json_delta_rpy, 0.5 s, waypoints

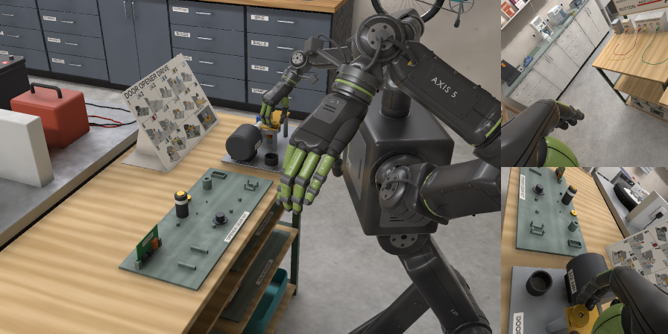R 231 -587 124, 2 0 -100, 89 46 2, 33, tips 15 23 124, 23 71 125, 6 71 125, -10 40 66, -22 39 60. L 268 415 509, 0 1 -100, -77 -64 -1, 96, tips 15 12 123, 21 -106 124, 4 -106 125, -13 -107 122, -28 -104 102. Base. Camera 385 1085 939, -3 -86 -51, -100 5 -1

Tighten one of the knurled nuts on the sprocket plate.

{"right": {"position": {"x": 1.3, "y": 1.2, "z": -1.5}, "rotation": {"roll": -1.1, "pitch": 0.6, "yaw": 51.3}, "thumb": {"thumb_x": 0.1, "thumb_y": 0.1, "thumb_z": 0.0}, "middle": {"middle_x": 0.0, "middle_y": 0.1, "middle_z": -0.5}, "little": {"little_x": 0.2, "little_y": 0.0, "little_z": 0.1}}, "left": {"position": {"x": 1.7, "y": -0.3, "z": -0.3}, "rotation": {"roll": 0.0, "pitch": 0.1, "yaw": 0.0}}}
